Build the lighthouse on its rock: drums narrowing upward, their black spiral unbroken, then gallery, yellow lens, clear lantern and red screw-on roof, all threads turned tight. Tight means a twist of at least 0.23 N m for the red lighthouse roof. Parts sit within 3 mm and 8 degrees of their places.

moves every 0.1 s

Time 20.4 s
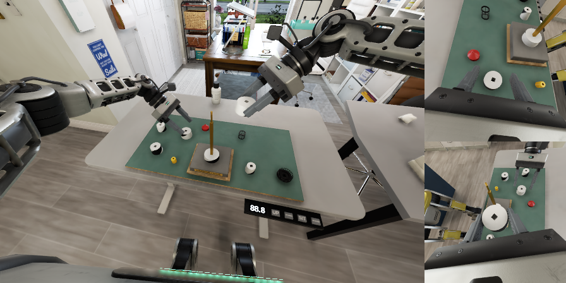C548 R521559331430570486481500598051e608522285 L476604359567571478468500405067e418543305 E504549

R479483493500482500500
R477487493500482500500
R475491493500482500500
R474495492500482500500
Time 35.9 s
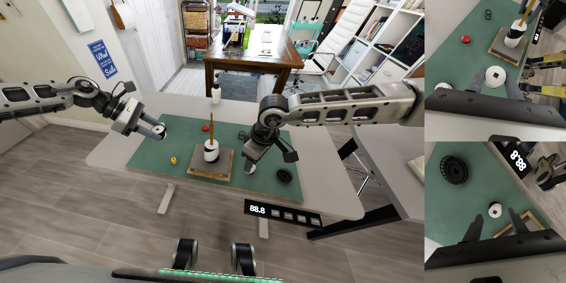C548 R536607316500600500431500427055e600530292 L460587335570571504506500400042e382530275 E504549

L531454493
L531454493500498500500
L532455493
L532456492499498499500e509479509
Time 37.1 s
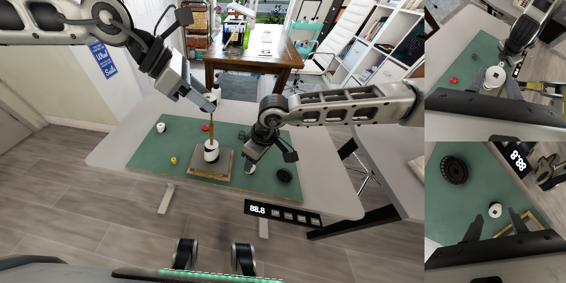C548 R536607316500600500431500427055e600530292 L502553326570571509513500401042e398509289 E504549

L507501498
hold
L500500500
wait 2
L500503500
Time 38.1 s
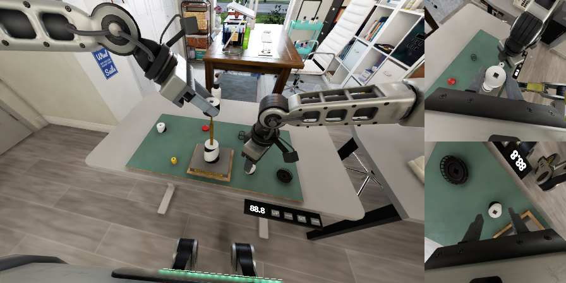C548 R536607316500600500431500427055e600530292 L503556325570571509513500401042e400509291 E504549

L500518500e501502502
L500523500
L500526500
L499530500
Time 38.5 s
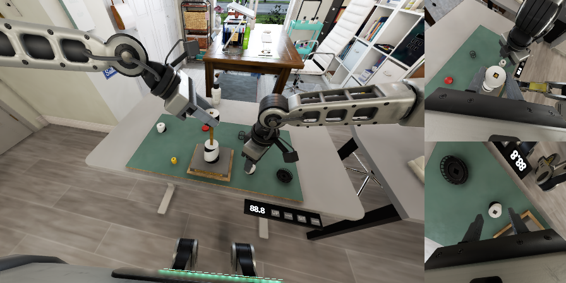C548 R536607316500600500431500427055e600530292 L503566325570571509513500401042e400512292 E504549

L499533500
L500537500
L500538500
L499532500
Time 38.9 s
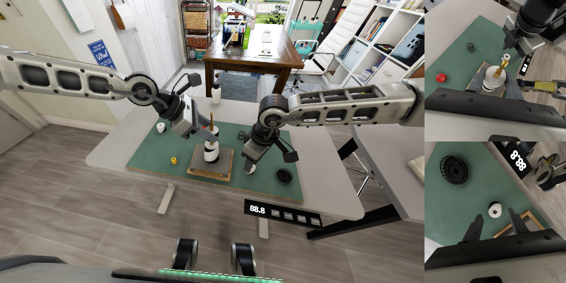C548 R536607316500600500431500427055e600530292 L503582325570571509513500401042e402518296 E504549

L499523500
L500514500
L500507500
hold
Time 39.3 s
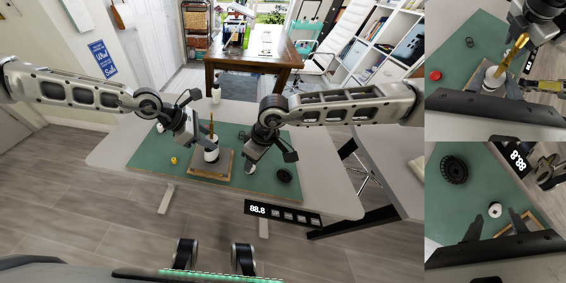C548 R536607316500600500431500427055e600530292 L503588325570571509513500401042e403521297 E504549

hold
L499501500500500500516
hold
hold
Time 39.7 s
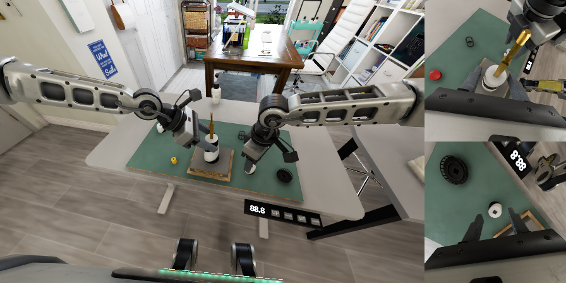C548 R536607316500600500431500427055e600530292 L503589325570571509513500401058e403521297 E504549

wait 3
L501499500
hold
L498497500
L493494499
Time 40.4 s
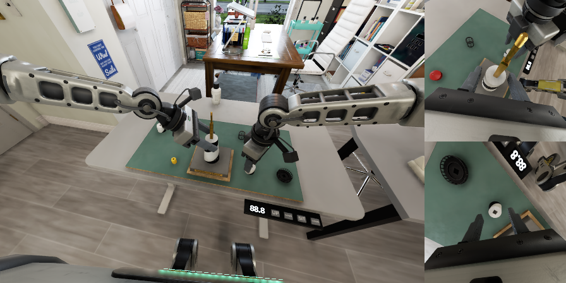C548 R536607316500600500431500427055e600530292 L503588325570571509513500401058e402521297 E504549

L486488499
L478481500e480495482
L471480503
L466484509
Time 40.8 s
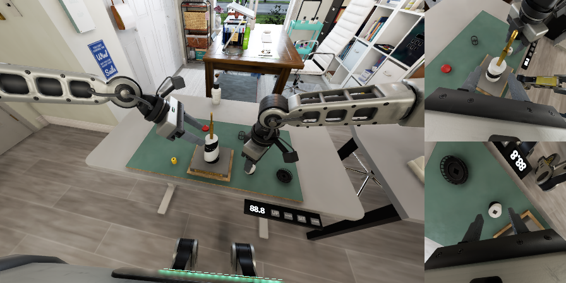C548 R536607316500600500431500427055e600530292 L492580326570571509513500401058e394520290 E504549

L463493519
L463503527
L464510532
L465514535
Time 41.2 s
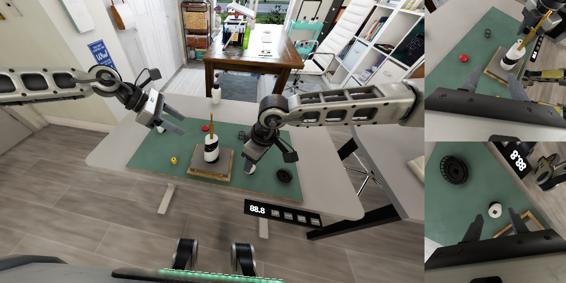C548 R536607316500600500431500427055e600530292 L476582338570571509513500401058e388526283 E504549

L465516536
L466517536
L466517537500501501500
L466517537
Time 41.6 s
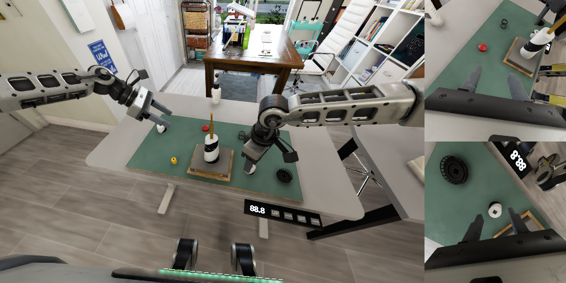C548 R536607316500600500431500427055e600530292 L463588352570571508512499401058e390532286 E504549

L467518535e514510514
L469520533501500500500e518512518
L474523528
L481526520
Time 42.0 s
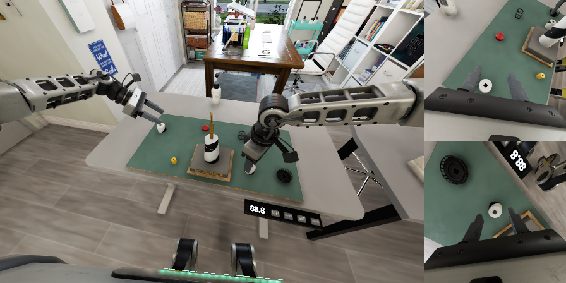C548 R536607316500600500431500427055e600530292 L449598367571571507511500401058e398538294 E504549

L488523512
L494517506
L497510503
hold
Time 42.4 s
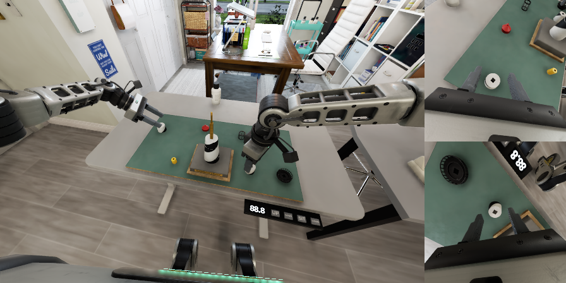C548 R536607316500600500431500427055e600530292 L447605369570571508511500401058e402543296 E504549

hold
hold
L499503500500500500496
L499507500
L500512500
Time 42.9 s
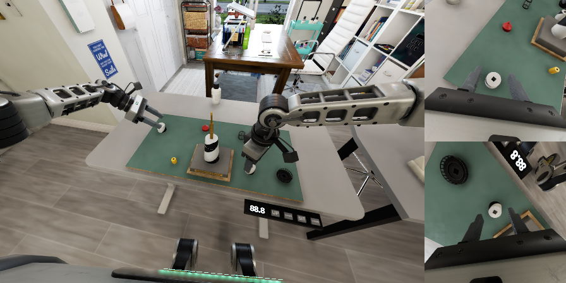C548 R536607316500600500431500427055e600530292 L446607369570571508511500401058e402544297 E504549

L500516500
L500517500
L500516499500500500496
L500511500
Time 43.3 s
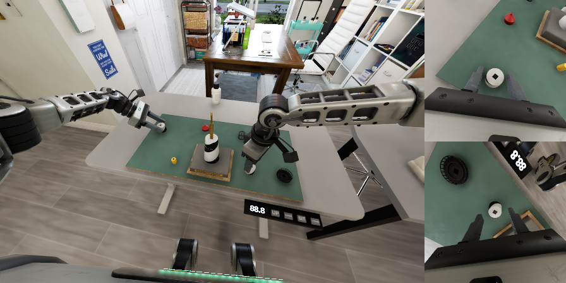C548 R536607316500600500431500427055e600530292 L446613369570571508511500401050e405548297 E504549

L500507500500500500496
hold
hold
L500500500500500500496
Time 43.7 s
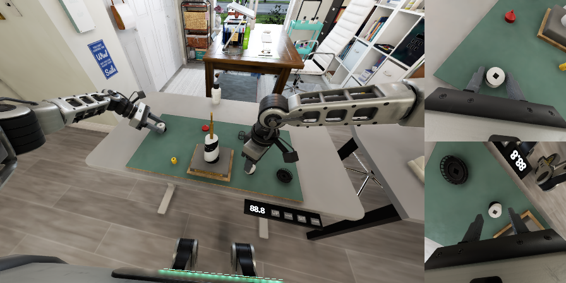C548 R536607316500600500431500427055e600530292 L446615369570571508511500401042e406549298 E504549

hold
L500500500500500500496
hold
L500500500500500500496
hold
L500500500500500500496
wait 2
